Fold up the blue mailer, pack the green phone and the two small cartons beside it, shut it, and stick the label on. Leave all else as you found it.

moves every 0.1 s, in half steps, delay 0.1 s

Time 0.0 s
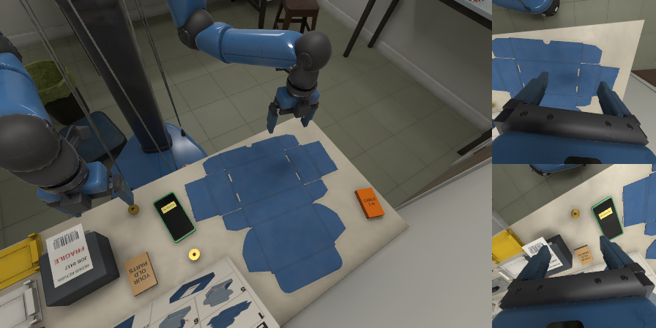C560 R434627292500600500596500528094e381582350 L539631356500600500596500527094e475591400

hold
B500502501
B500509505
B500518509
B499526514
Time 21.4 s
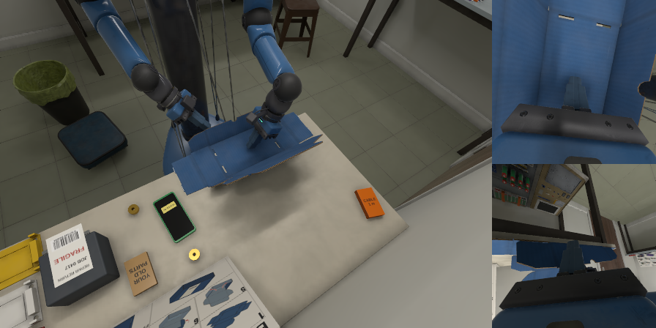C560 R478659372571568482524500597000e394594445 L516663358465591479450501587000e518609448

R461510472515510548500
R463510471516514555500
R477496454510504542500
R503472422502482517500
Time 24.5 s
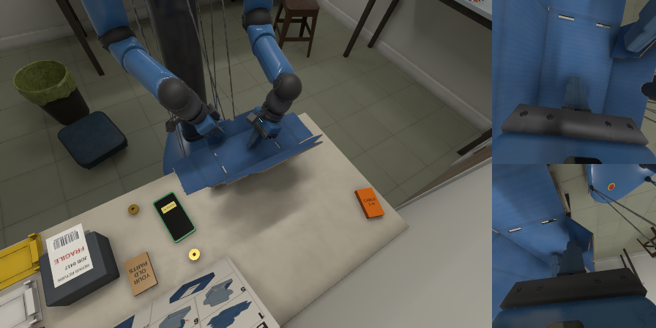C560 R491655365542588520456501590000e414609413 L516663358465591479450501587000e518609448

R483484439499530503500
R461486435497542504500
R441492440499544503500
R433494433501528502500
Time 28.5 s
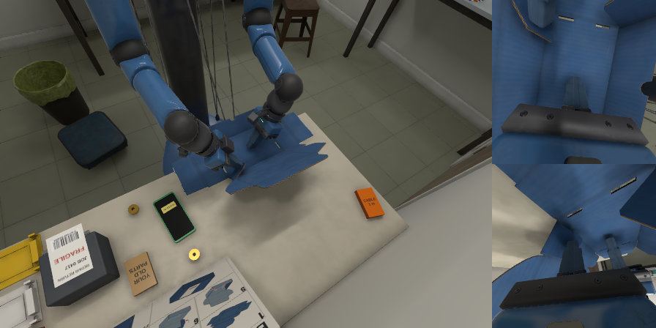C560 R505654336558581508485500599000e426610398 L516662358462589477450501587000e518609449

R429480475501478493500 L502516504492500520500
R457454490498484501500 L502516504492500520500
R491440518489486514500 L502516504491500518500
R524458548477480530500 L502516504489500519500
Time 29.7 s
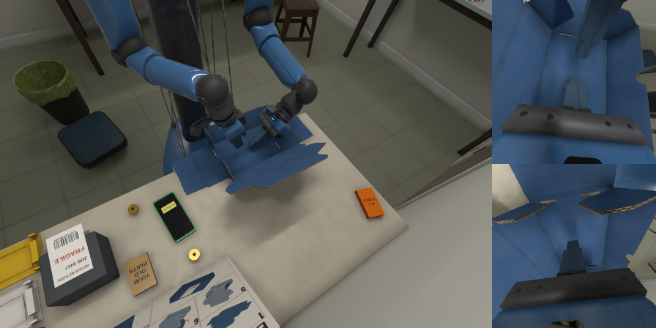C560 R506657354529596503450513585000e427610400 L516662359439571464450501587000e519609451

R501536497 L514488511
R501520497 L556478530499502498500
L591474544493510495500
L603480545484524486500
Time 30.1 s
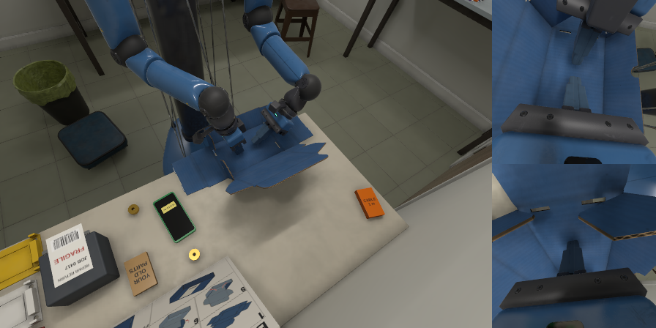C560 R507663354530595503449513585000e426610400 L521659362440572465451502587000e519610452

L605486539474538479500
L606488536470544477500
L601494523470544475500
L593504489470542477500
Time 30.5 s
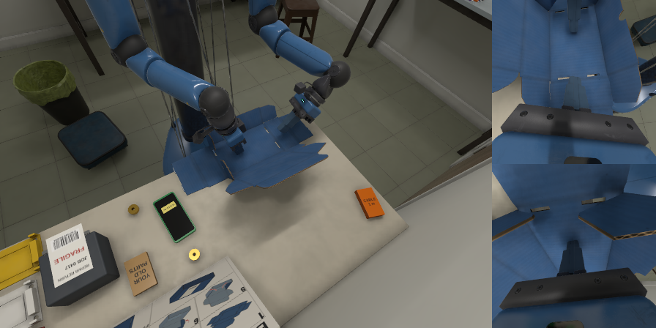C560 R507663354530595503449513585000e426610401 L544655372442574466475523594000e524609450

L583512452475536481500
L572520421480530483500
L545524410487522487500
L498522420492510493500
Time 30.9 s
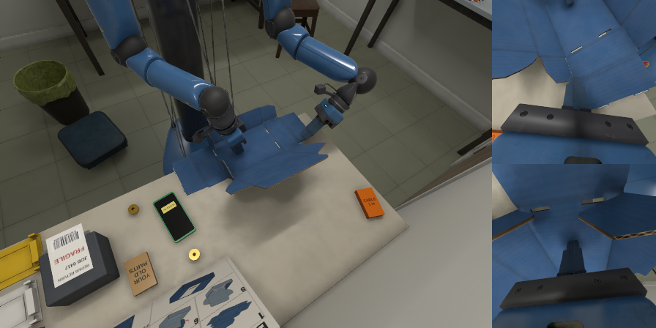C560 R507663354530596503449513585000e426610400 L562657364444576467505543590000e537604437

L467514452496504496500
L455496509494506492500
L448482548486512485500
L449474550477516476500
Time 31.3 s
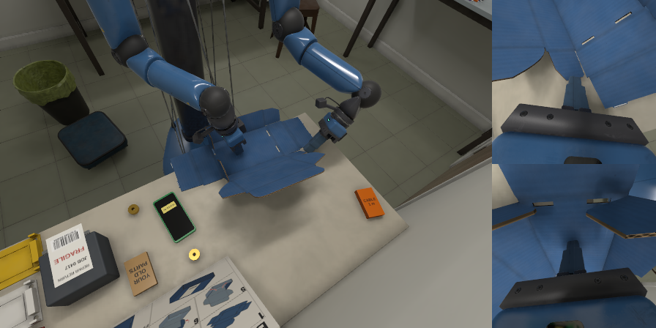C560 R506663353528596502449513585000e426610400 L560658355446578467514547587000e538603433

L448472535473522469500
L442476518469526460500
L438482502467526452500
L437490482469524448500
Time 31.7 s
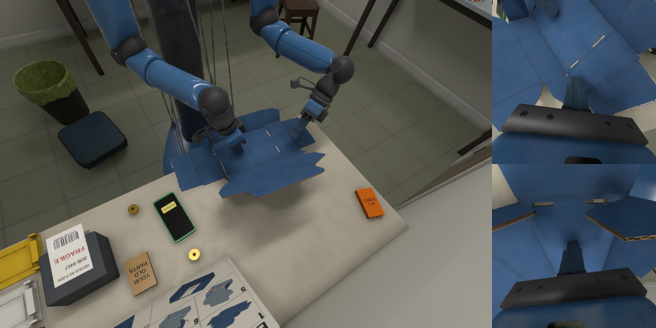C560 R506663353529596502450514585000e426610400 L548653363460582458540557572000e522609450

L443500466475520450500
L457508459485514452500
L473514455494508456500
L488518454496504462500
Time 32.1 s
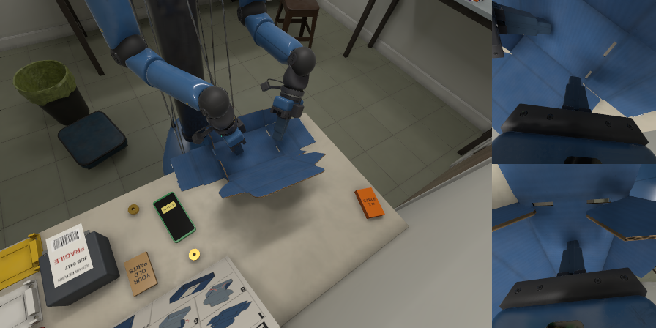C560 R506663353529596502450514585000e426610400 L535652358486584447571546554000e514610462

L496516462498504470500
L501508479499502485500
hold
hold
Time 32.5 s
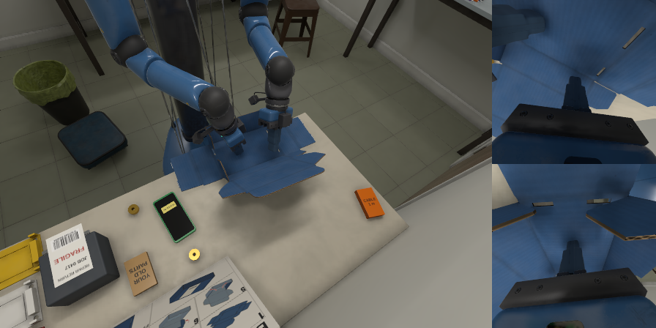C560 R506663353529596502450514585000e426610400 L533654350504584446581529551000e515610460

L502502499
hold
L503504496
L504506496
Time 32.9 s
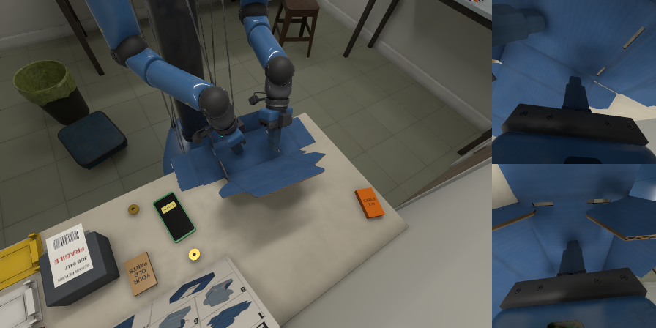C560 R506663353529596502450514585000e426610400 L533655350503584446581529551000e515610460

hold
hold
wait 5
L504500503502500504500
L509492518503502523500
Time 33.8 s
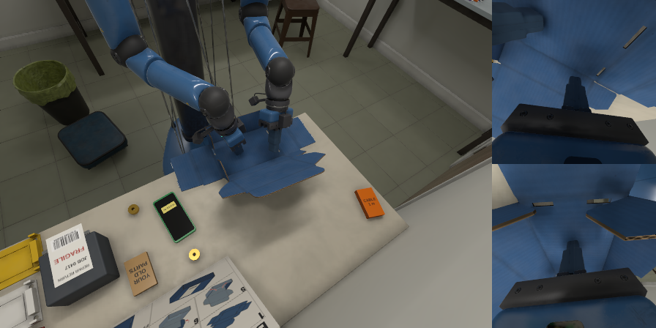C560 R506663353529596502450514585000e426610400 L533655350503584446581530551000e515610460

L517484534505502545500
L542484544513494561500
L564490551521486563500
L573492562515490539500
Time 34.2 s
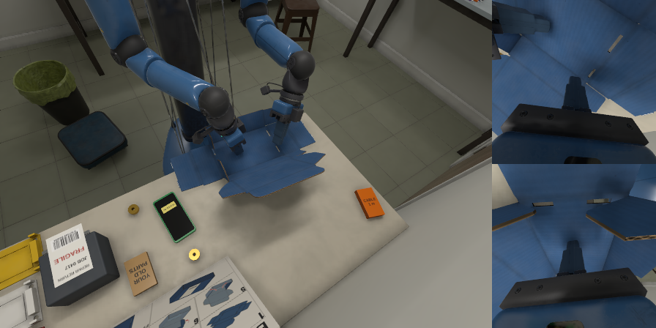C560 R506663353529596502450514585000e426610400 L538652357479584450568549554000e516610458

L568498573506498508500
L536514585502510481500
L502528593500520464500
L481538595500526455500
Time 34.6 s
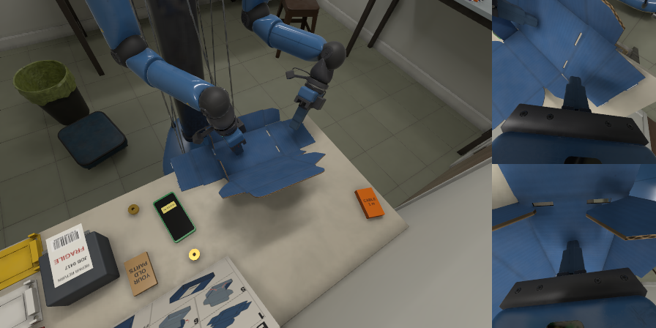C560 R506663353529596502450513585000e426610400 L550652373470584454562553558000e515610459

L472540595499528453500
L463538590498524456500
L455532579500520464500
L443520538501512479500
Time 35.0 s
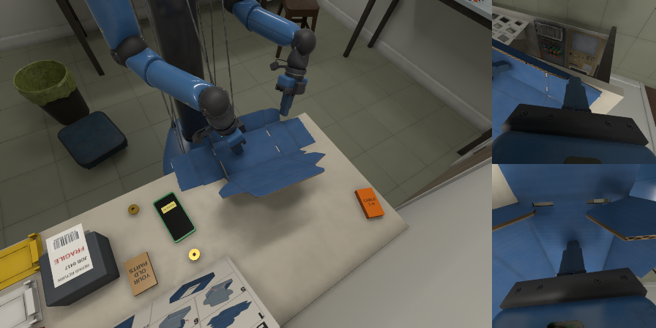C560 R506663353529596502450514585000e426610400 L545659392488589457584532544000e497606480

L440508497
L474492475502500504500
L513478469505502511500
L525464456506504517500
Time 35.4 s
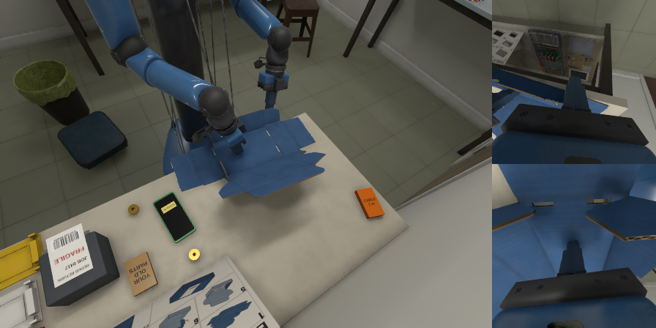C560 R506663353529596502450514585000e426610400 L533661397497591458590521538000e497602491

L516460443507504519500
L495464440511502517500
L475470441512502514500
L460482451511502513500
